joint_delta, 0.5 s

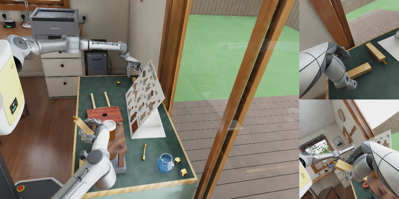R joints 16 63 -19 123 152 -52 -12, 392 -135 252, -63 75 -19, 67 65 36, 18, tips 16 33 133, 25 67 135, 6 68 135, -12 46 60. L joints 45 64 -42 52 99 -48 -12, 721 606 60, 1 -26 -97, -100 0 -1, 73, tips 11 -6 134, 26 -95 136, 7 -95 135, -11 -43 71. Torso joints 723. Base. Camera 452 -827 866, 22 79 -57, 97 -21 9

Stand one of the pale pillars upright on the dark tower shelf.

R316419640530436658765485t500531488i497481493m499483493r500500500 L501499499499499501500501t500500500i500500500m500500500r500500500 B500500500
